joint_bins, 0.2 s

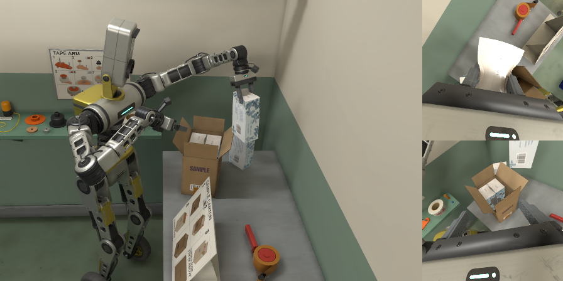R joints 92 43 -66 126 104 -54 3, 335 26 466, 9 82 -57, 99 -11 0, 110. L joints 116 52 -83 75 98 -96 -7, 537 320 516, 38 -15 -91, -52 -85 -7, 50. Torso joints 476. Base. Camera 1122 -1228 1400, -36 74 -56, 88 47 7

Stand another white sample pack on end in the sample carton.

128 128 128 128 128 128 128 255 134 130 140 144 153 110 106 112 129 128 128 128
